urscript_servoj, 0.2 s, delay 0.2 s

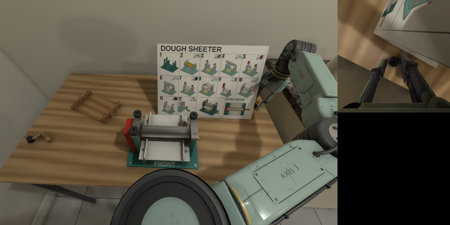R joints 71 93 -89 60 -81 98 -128, 701 -400 829, -8 14 -99, 89 46 0, 35. Torso joints 617. Base. Head 2 52. Camera 231 2 1339, 62 2 -79, 3 -100 0
servoj([1.2468, 1.6220, -1.5469, 1.0515, -1.4163, 1.7187, -2.2348])
rq_move(180)
set_torso([0.617])
set_base([0.000, 0.000, 0.0000])
set_head([0.0274, 0.9071])

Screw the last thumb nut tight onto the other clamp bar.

servoj([1.2467, 1.6153, -1.5501, 1.0522, -1.4183, 1.7131, -2.2337])
rq_move(224)
set_base([0.000, 0.000, -0.0001])
